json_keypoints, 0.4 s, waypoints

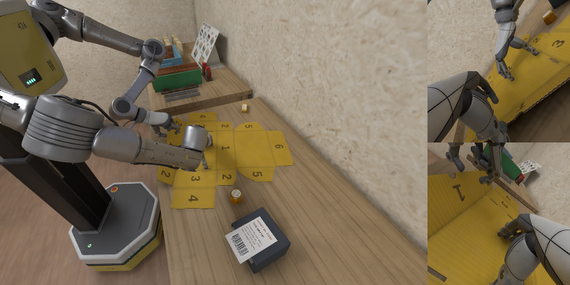R 646 -55 14, 11 5 -99, 2 100 5, 104, tips 9 -11 132, 25 108 136, 6 113 135, -11 113 131. L 496 35 61, 22 25 -94, -97 -3 -23, 23, tips 15 -23 123, 17 -77 124, 6 -47 80, -11 -43 72. Base. Camera 718 -643 614, -4 74 -67, 100 0 -6
{"right": {"points": [633.0, -60.8, 133.6, 644.9, -117.0, 11.4, 647.6, 6.5, 17.5], "thumb": [8.7, -11.0, 132.1], "index": [24.6, 108.1, 135.9], "middle": [5.9, 113.1, 135.2], "ring": [-11.4, 113.2, 131.3]}, "left": {"points": [470.2, 5.1, 174.7, 475.5, 33.9, 56.3, 517.3, 35.3, 66.3], "thumb": [15.1, -22.8, 122.5], "index": [17.2, -77.3, 123.5], "middle": [6.2, -46.7, 80.2], "ring": [-11.1, -43.4, 71.7]}, "base": [0.0, 0.0, 0.000]}

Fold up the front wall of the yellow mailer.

{"right": {"points": [630.7, -62.4, 113.8, 642.6, -112.5, -7.8, 643.4, -2.6, -3.2], "thumb": [9.6, -4.7, 134.3], "index": [27.2, 98.0, 137.9], "middle": [6.2, 112.5, 135.2], "ring": [-11.4, 113.0, 131.4]}, "left": {"points": [477.5, 4.9, 174.5, 491.2, 34.0, 58.0, 517.6, 35.1, 64.6], "thumb": [18.4, -37.2, 119.7], "index": [17.1, -77.7, 123.5], "middle": [6.4, -47.5, 80.7], "ring": [-11.1, -43.8, 71.5]}, "base": [0.1, -0.2, 0.000]}
